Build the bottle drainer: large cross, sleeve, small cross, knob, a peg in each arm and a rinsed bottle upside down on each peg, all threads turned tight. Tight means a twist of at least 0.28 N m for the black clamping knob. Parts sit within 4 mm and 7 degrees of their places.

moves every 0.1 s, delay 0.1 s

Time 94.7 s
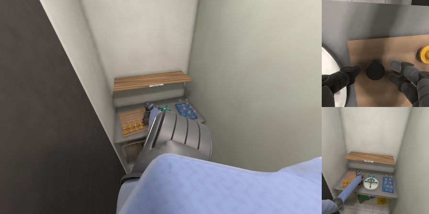C538 R466734471500600500404500473056t500460677i515538678m485538678e482676351 E423538

Rt500504500i500496500m500496500
Rt500505500i500495500m500495500
R501499499t500505500i500495500
Rt500505500i500495500m500495500
Rt500505500i500495500m500495500
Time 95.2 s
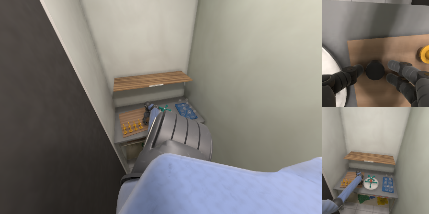C538 R466735471500600500404500473047t500465677i515534678m485534678e483676351 E423538

Rt500505500i500495500m500495500
Rt500505500i500495500m500495500
Rt500505500i500495500m500496500
Rt500505500i500495500m500496500
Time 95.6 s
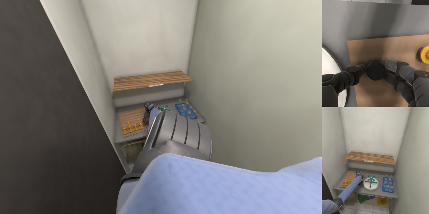C538 R466735471500600500404500473035t500471677i515528678m485528678e483676351 E423538

Rt500499500i500500499m500495500
Rt500506498i500496499m500497499
Rt500518494i500487496m500489496
Rt500528489i500480493m500482493
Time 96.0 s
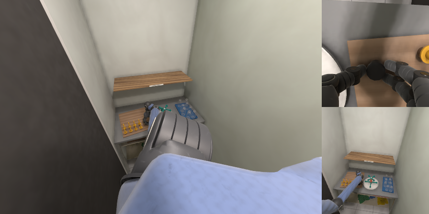C538 R466735471500600500404500473032t500471677i515527678m485525678e483676351 E423538

R501496499t500522492i500483495m500485495
R502488499500499500500i500482495m500484495
R504478502501497500500t500522491i500481494m500483494
R513469513506488499500
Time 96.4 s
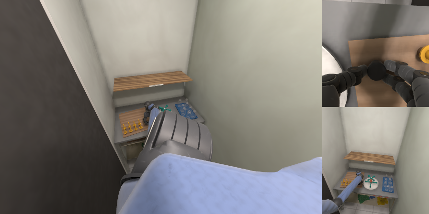C538 R466733471500600500404500473029t500474676i515526678m485525678e481676351 E423538

R524463523511480498500t500524490i500479493m500482494
R531456522514477498500t500526489i500478492m500480493
R533452518517477499500t500528487i500476491m500478492e521505499
R535452515519476499500e531509494
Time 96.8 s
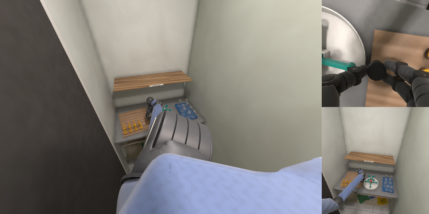C538 R475718480500599515414508450029t500475676i515526678m485525678e482674354 E423538

R536456516518476497500e536506498
R540462521511474494500t500528488e522494517
R542472525503474491500e504479535
R538477524496477490500e491469545
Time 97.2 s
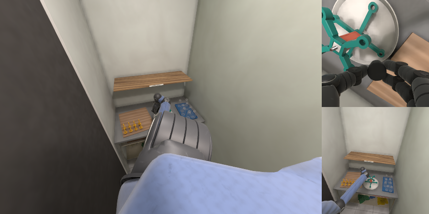C538 R491699489495593536440526425028t500475676i515526678m485525678e489676354 E423538

R534482519489482491500e490465546
R531482515487485491500e503467542
R527482510489488492500e515476533
R520485506492491495500e519485522
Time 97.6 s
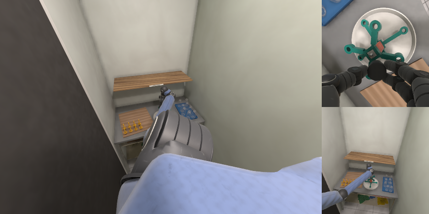C538 R506691497497597523469521407028t500475676i515526678m485525678e484661372 E423538

R511491503496495497500e517493512
R503495500
hold
hold
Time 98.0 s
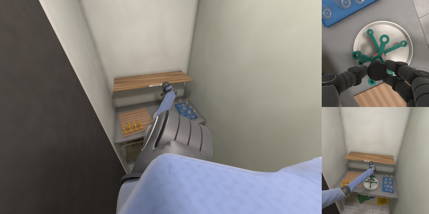C538 R511688500499599516479515403028t500475676i515526678m485525678e486657377 E423538

hold
R499499499 B500500499
R496498499 B500500498
R492498498500499500500 B500500496
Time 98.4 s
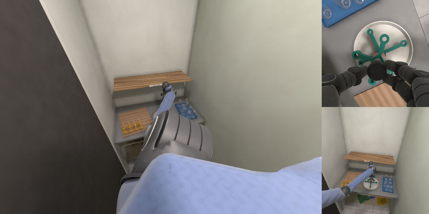C538 R511688500500599516478515404028t500475676i515526678m485525678e486657377 E423538

R489498498 B500500494
R486498498500499500500 B500500492
R483498498500498500500 B500500491
R480498498500497501500 B500500490
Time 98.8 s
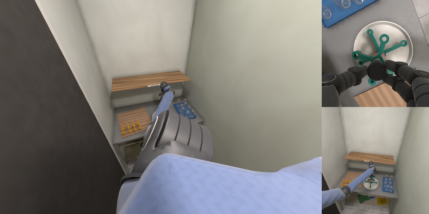C538 R506688500500599516480515403028t500475676i515526678m485525678e484657377 E423538

R477498498500497501500 B500500488
R475497498501497500500 B500500486
R472497497501497500500 B500500485
R470498496500497501500 B500500484
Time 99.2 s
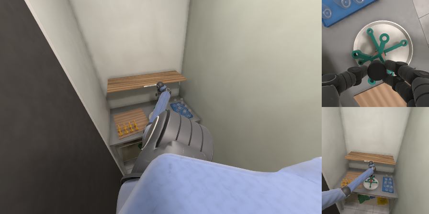C538 R496688499499599516484515403028t500475676i515526678m485525678e480658375 E423538

R467498496500497501500 B500500483
R465498495500496500500 B500500482
R463498494500496500500 B500500480
R462497494500496501500 B500500479
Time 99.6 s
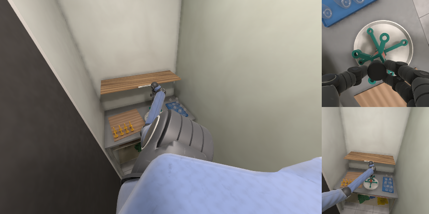C538 R481688498499599516489515402028t500475676i515526678m485525678e474658373 E423538

R460498493500495501500 B500500479
R459498491500495501500 B500500478
R458498491500496501500 B500500477
R457497490500496500500e489496499 B500500477
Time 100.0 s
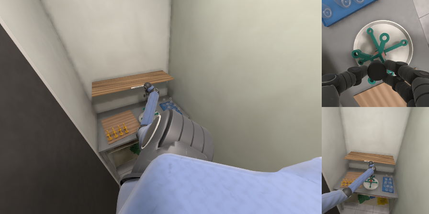C538 R461688495497599515496515401028t500475676i515526678m485525678e467658370 E423538

R458498489500495500500e489496499 B500500477
R457497488501495501500e490497498 B500500476
R457497488500495501500e490497498 B500500476
R457498486500495501500e490497498 B500500476
